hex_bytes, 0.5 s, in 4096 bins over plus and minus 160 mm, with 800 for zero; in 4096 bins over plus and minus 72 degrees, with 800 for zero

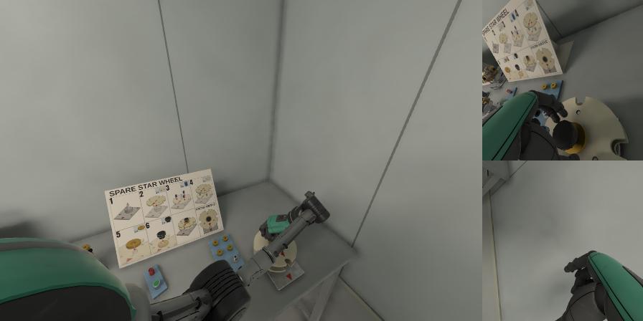R 597 354 -176, 37 93 0, 32 -13 94, 64, tips 15 -7 124, 15 101 125, 6 44 74, -10 41 66, -21 39 60. L 130 530 425, 1 100 0, 90 -1 -43, 56, tips 15 -11 124, 24 -82 125, 6 -82 125, -10 -41 66, -21 -39 59. Base. Head 28 25. Camera 1488, 0 43 90, 100 1 0

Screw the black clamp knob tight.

80080080080080080054280080080080080080080080080080080080080080080080A7DD80280480D991D3C81C6607B77E78EE7EA7FE8D97DE8007F97E17FE7F37E5800800800800800
